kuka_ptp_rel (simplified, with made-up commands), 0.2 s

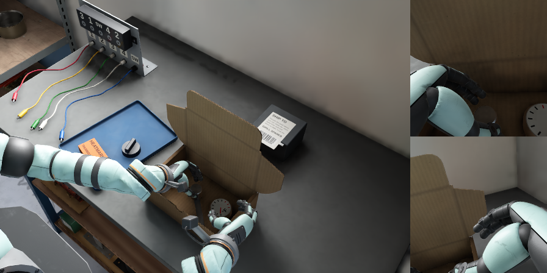R joints -4 37 -10 132 34 -58 101, 426 -209 183, 43 71 -56, 86 -51 1, 48, tips 13 10 104, 18 70 105, 3 71 105. L joints 37 6 -55 82 14 -85 137, 494 -64 48, 28 -45 -85, -85 -53 0, 38, tips 12 -14 104, 19 -64 105, 4 -66 106. Torso joints 318. Base. Camera 63 -451 928, 49 41 -76, 65 -76 1

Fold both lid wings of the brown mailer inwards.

R: PTP_REL {A1 4.21, A2 7.83, A3 0.03, A4 -3.75, A5 7.93, A6 3.02, A7 -2.04}
R: GRIP(35.0)
R: SET_thumb({thumb_x 1.1, thumb_y 14.5, thumb_z -1.0})
R: SET_index({index_x 0.0, index_y -9.2, index_z -0.9})
R: SET_middle({middle_x 0.0, middle_y -7.0, middle_z -1.0})
L: PTP_REL {A1 0.66, A2 0.37, A3 3.29, A4 6.61, A5 4.72, A6 -7.73, A7 -1.41}
L: GRIP(44.5)
L: SET_thumb({thumb_x 0.0, thumb_y -1.2, thumb_z 0.0})
L: SET_index({index_x -1.0, index_y 1.8, index_z 0.0})
L: SET_middle({middle_x 0.0, middle_y 1.9, middle_z 0.1})
